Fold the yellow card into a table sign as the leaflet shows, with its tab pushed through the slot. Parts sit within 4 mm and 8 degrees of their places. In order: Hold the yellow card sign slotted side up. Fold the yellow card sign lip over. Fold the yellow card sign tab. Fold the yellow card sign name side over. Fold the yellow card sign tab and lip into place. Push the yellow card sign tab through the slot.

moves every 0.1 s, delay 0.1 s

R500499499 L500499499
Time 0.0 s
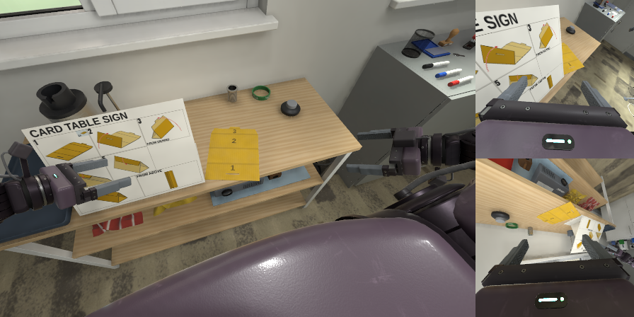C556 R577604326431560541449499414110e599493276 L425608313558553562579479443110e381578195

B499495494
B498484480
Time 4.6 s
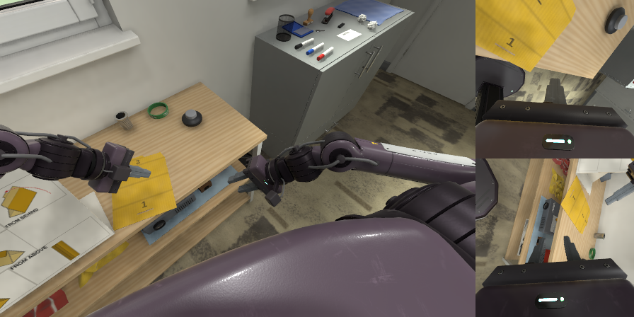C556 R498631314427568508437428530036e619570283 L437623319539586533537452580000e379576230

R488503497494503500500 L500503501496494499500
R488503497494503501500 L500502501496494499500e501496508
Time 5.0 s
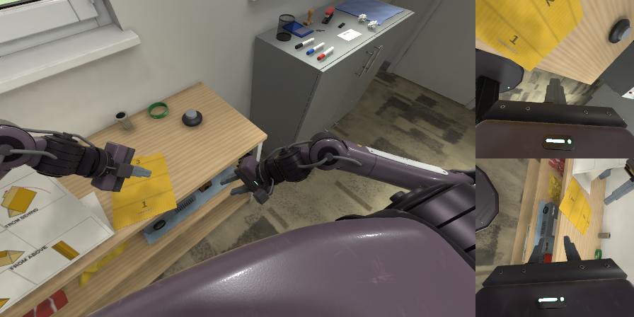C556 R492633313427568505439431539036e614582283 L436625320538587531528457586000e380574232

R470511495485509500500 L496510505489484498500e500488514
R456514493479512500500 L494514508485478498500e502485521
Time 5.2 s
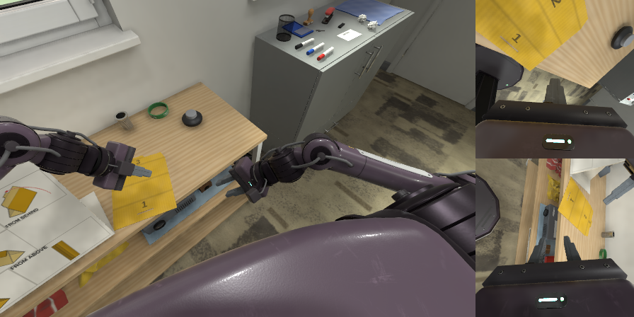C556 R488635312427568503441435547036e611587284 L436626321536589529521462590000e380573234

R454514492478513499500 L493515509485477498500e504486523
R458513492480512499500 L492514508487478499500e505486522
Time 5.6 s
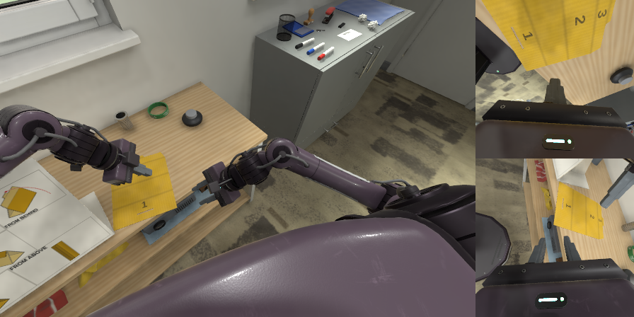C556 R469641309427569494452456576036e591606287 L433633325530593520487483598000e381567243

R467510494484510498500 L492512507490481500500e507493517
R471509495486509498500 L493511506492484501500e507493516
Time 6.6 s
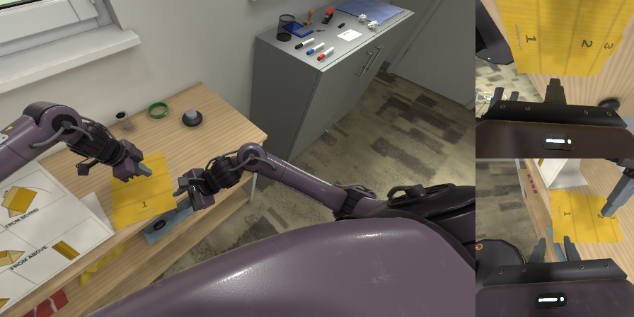C556 R453648306427568491463472589036e574614289 L429644330526596513462497592000e385564252

R487513497509500504500 L498541504501500500500
R490513497508501504500 L500530501
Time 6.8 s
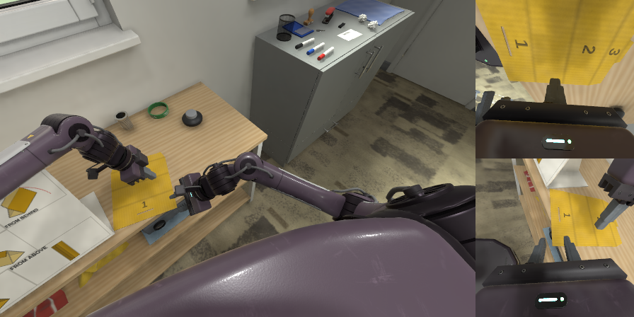C556 R450650306426567495464465586036e574615286 L428653331526596513462497592000e387568253

R492513498509501504500 L501517499
R495514500509500504500 L501509499
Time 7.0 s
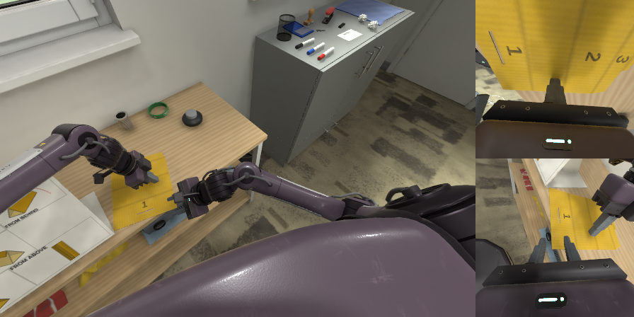C556 R447654305423564501466457584036e574616282 L428660332526596514462497592000e389572254

R498514502508500504500 L500506499
R500509501505500502500
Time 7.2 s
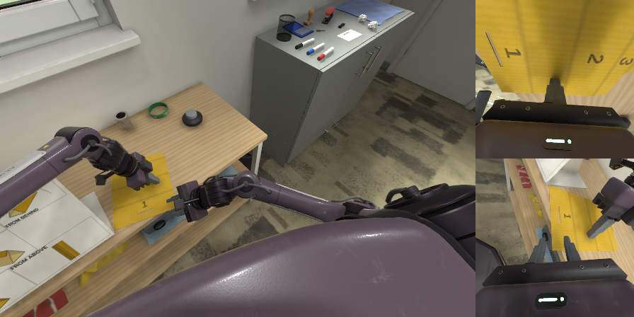C556 R447657306422562504466453581036e575616282 L428660332526596514462497592000e389572254

hold
hold
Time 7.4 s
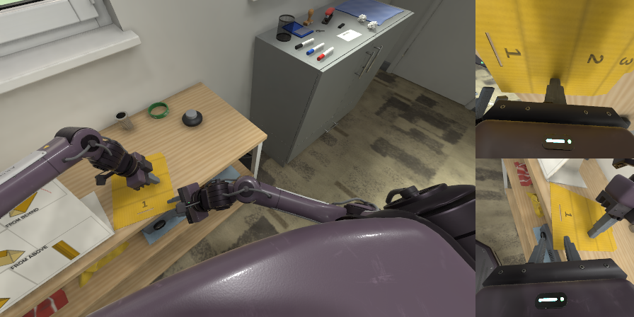C556 R446659306421562506467450580036e575617281 L428660332526596514462497592000e389572255

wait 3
R500498500
hold
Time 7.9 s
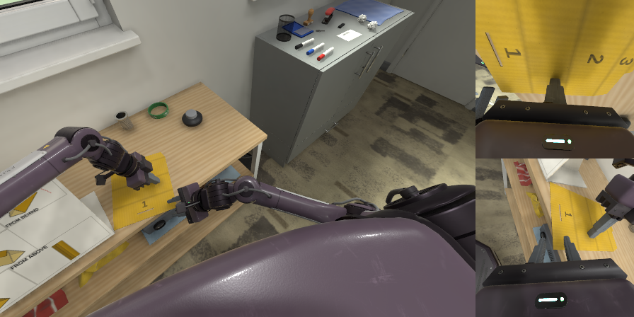C556 R446658306421561506467450580036e575617281 L428660332526596514462497592000e389572255

hold
hold
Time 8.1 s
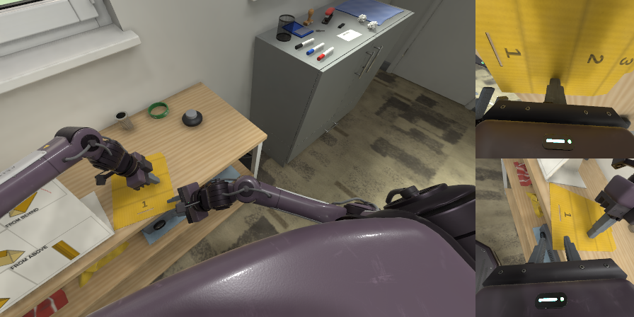C556 R446658306421561506467450580036e575617281 L428660332526596514462497592000e389572255

R498503505 L500506500
R496507510 L500508500
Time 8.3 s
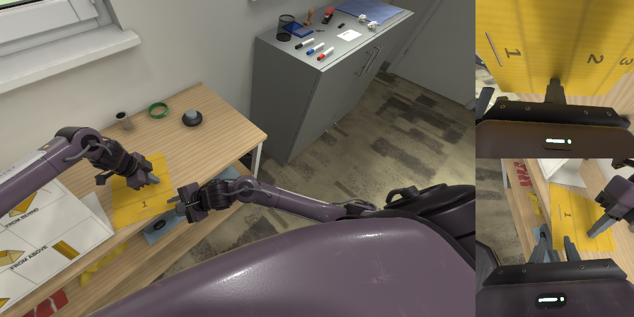C556 R446658307421561506467450580036e575617281 L428660332526596514462497592000e389572255

R496505512
R497501510
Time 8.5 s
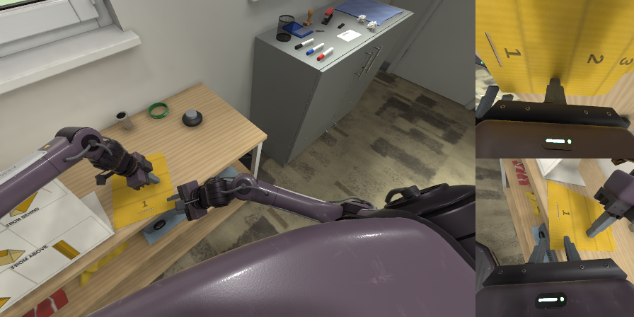C556 R445660310421561506467450580036e573617283 L428661333526595514462496592000e389573256

R498496507 L500508499
R498493503500500500496
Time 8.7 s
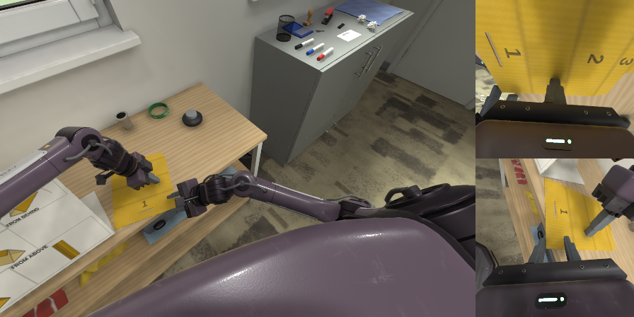C556 R445660311421562505466450580036e572617283 L428661333526595514462497592000e389573256

R498489503498501500500
R498487504495501499489
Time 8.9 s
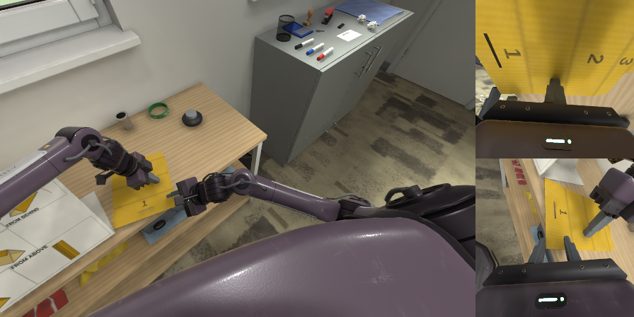C556 R444658312422562505466451580036e572617284 L428661333526595515462496592000e389573255

R498484505492500497500
R497482507490500496500
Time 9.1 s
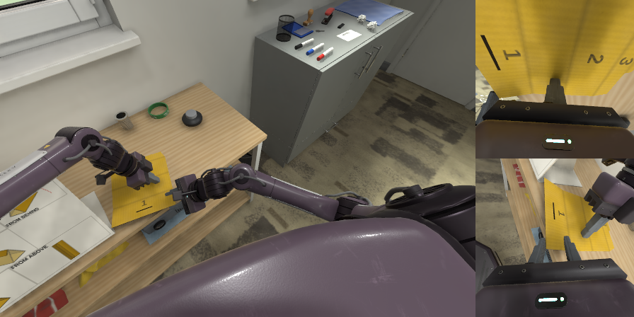C556 R444654312423564501465457583026e569616287 L428661333526595515462496592000e389573255

R495481512490501496500
R495482513490500496500
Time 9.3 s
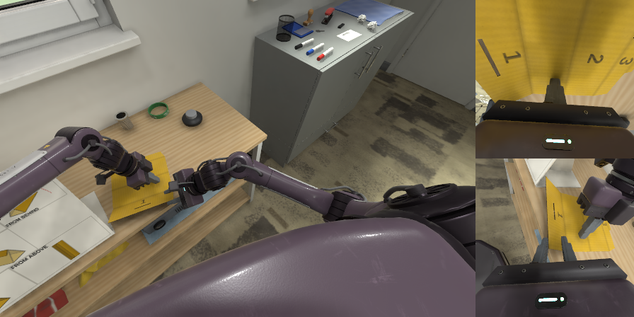C556 R443651314425566496464465587026e565615290 L428660333526595515462496592000e389573255

R495483516493500497500
R494486516496500498500
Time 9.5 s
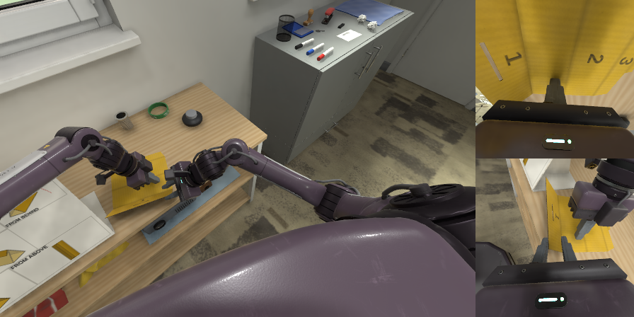C556 R442648317426567493464470588026e563615292 L428660333526595515462496592000e389573255

R496496511495500498500
R499507507492500497500
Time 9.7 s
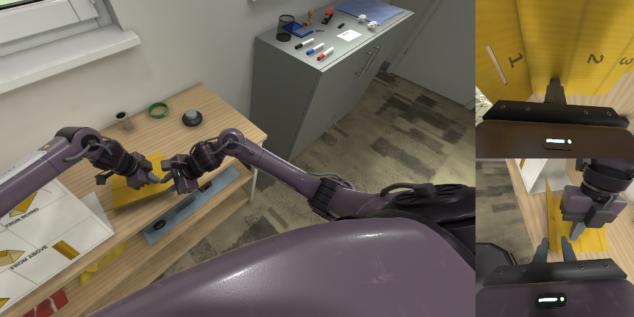C556 R441645320427568491463473589026e559613296 L428660333526595515462496592000e389573255

R499517507488500495500
R498522508485500494488
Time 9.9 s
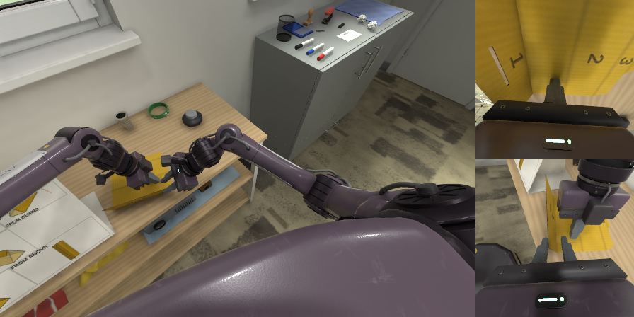C556 R441648321429569485462481591026e556612298 L428660333526595515462496592000e389573255

R498520507484500493500
R498513505485501493474
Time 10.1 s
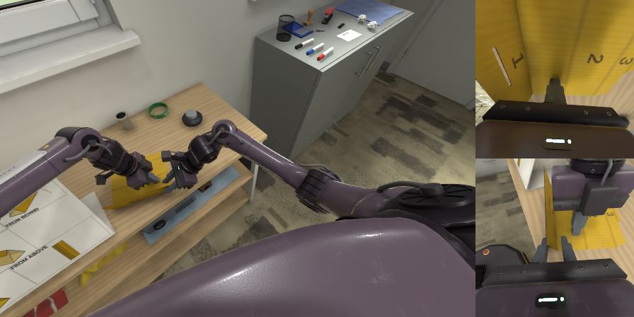C556 R440654323434570475462497592024e549609302 L428660333526595515462496592000e389573255

R498506503486500494500
R499502502487500494500
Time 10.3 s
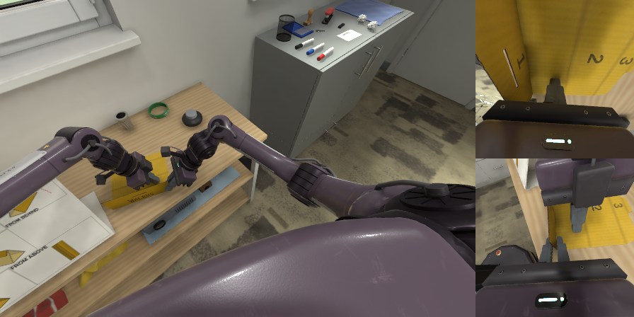C556 R440655324436570469462506592003e546608303 L428660333526595515462496592000e389573255

R501501499491500496500
hold
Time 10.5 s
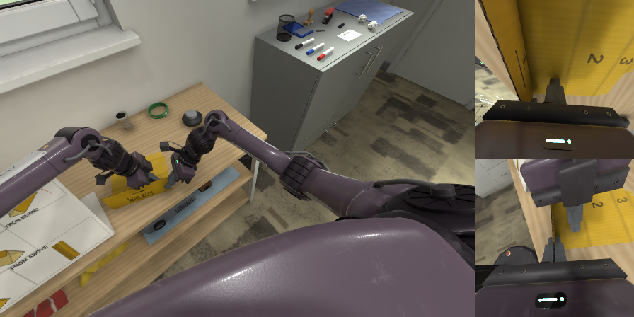C556 R439655324438570463463516591001e541605306 L428660332526595515462496592000e389572255

hold
R501500499e500496504 L496494509500500502500
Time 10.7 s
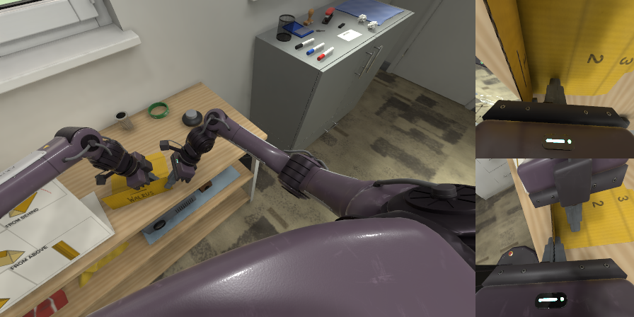C556 R439655325439569462463517591001e540604307 L428660332526595515462496592000e389572255

R500500499499500499500e499493507 L491482520501500504500
R500501501495500498500e493488511 L486477532503500508500
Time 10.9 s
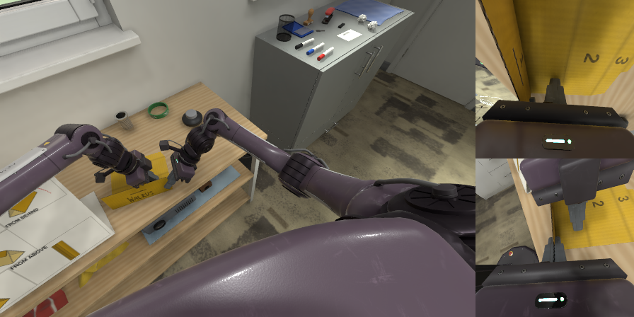C556 R439655324439569462463517591001e541604307 L427658335524596515462495592000e390572256

R501501501491500496500 L483482535504499512500
R501501501490500495500 L481488537505498515500
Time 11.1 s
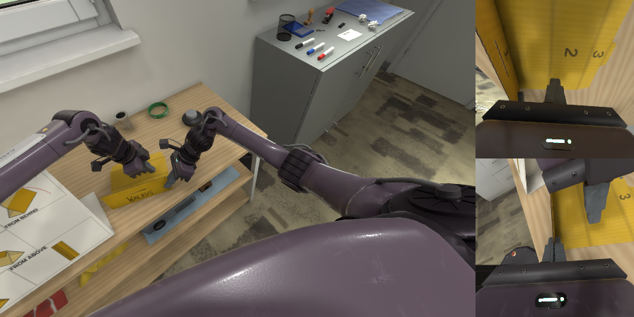C556 R439655325440568458463522590001e540602309 L423654342517597517462491592000e392569260

R500501501489500495500e476475513 L480492536505498515500
R500501500489500495500 L480496536503498514500
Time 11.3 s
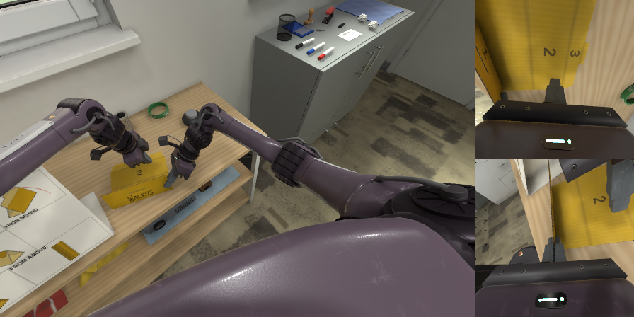C556 R439655325443567453464531588001e536598311 L419652350506598520462483591000e396566265

R500502500490500495500 L481501535501498513500
R501502498492500497500e467472506 L489505524500499508500e538496527
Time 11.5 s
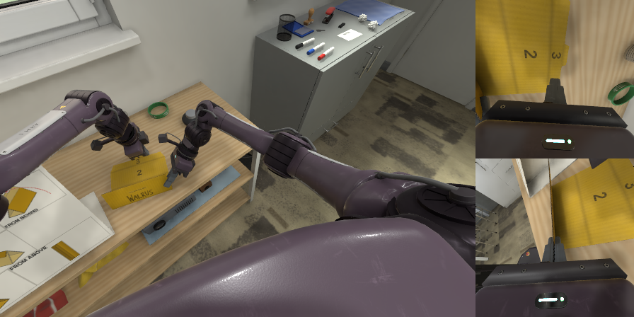C556 R439656325445564446465542584001e527590314 L413652360494597522463478590000e407564274

R501502498496500498500 L496508510499500502500
R502501499498500498500 L497509503498500500500
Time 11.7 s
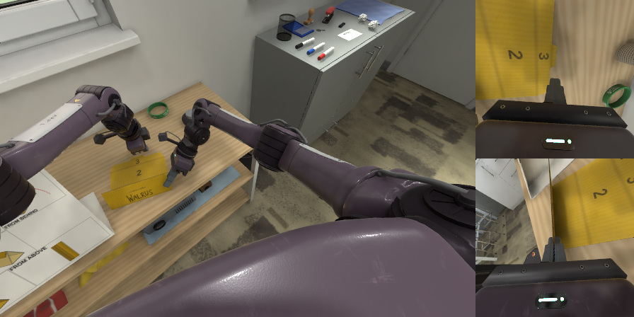C556 R438656325446562443466545582001e524587314 L412654363492597521463478590000e410564276

R501501498499501498500 L498511501498500500500
R499502498499501498500 L499517498497499499500e537509514
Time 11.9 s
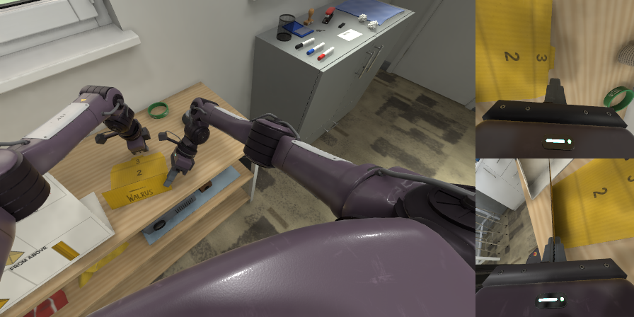C556 R438656326447562442466547581001e519583315 L411656364493598519463479591000e415564279

R501502498498500498500 L499520496496499499500e551512515
R502500501498500498500e492493498 L499505503e554514512
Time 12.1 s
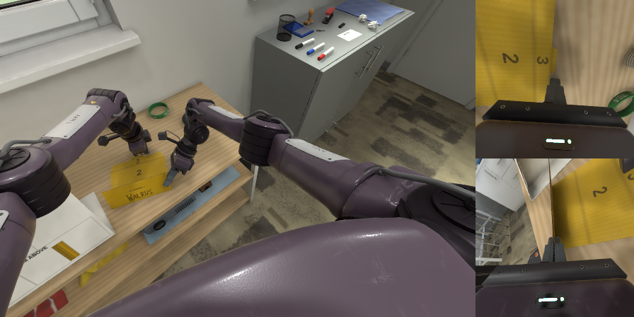C556 R438656326447561441468550580001e514579314 L411661364494599515462483591000e427567283

R502501501495500497500e500495503 L500496505501501501500e534511505
R502502498492500496500 L502496503e512504501
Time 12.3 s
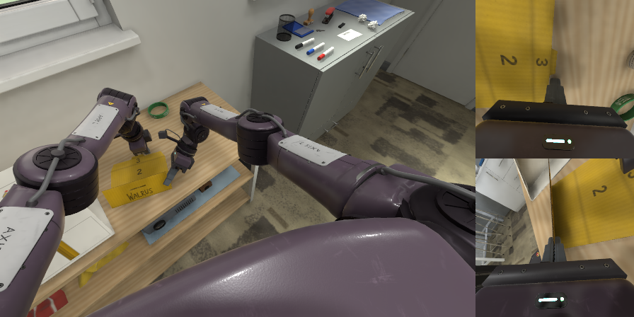C556 R438656328447560440469552580001e513578314 L411660366494599516463483591000e432568285

R505501494493498497500 Le501501499
hold
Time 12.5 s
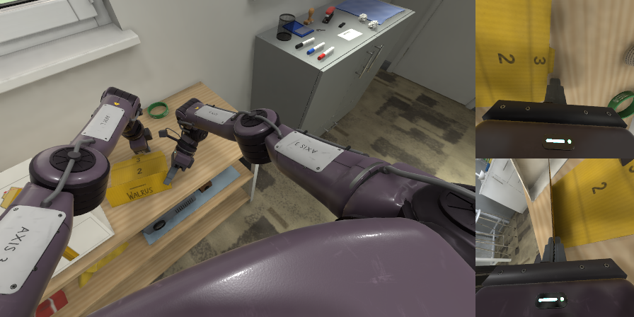C556 R438656327449557436470558576001e513577314 L411660366493598516463483591000e436570284

hold
hold
